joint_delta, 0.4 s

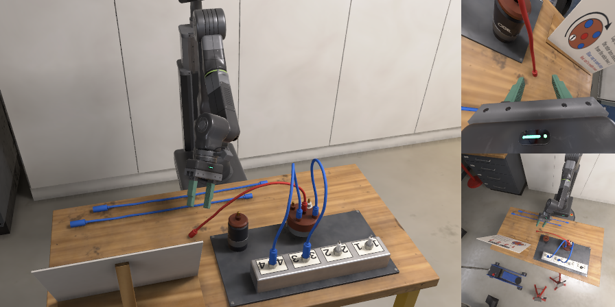R joints 2 9 111 -39 26 -4, 519 -126 93, 60 -29 -74, 34 -75 57, 57. Torso joints 233. Base. Camera 1556 -281 1043, -78 19 -59, 23 97 0

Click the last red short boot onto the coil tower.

R517523462612523349474 B500500500
